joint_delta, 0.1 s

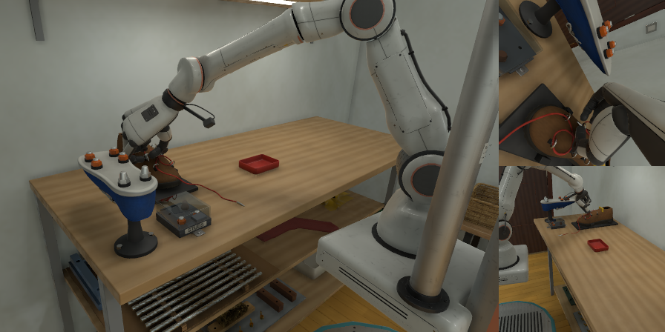R joints -36 23 94 16 28 -93, 634 430 89, 54 -11 -83, -1 99 -14, 4, tips 24 48 154, 25 85 157, 9 62 105, -14 57 94, -30 55 85. Torso joints 390. Base. Camera -268 726 445, 75 -55 -37, -58 -82 4

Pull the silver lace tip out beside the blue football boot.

R500500500500500500498t500503500i500497500m500500500r500501500l500501500 B500500500
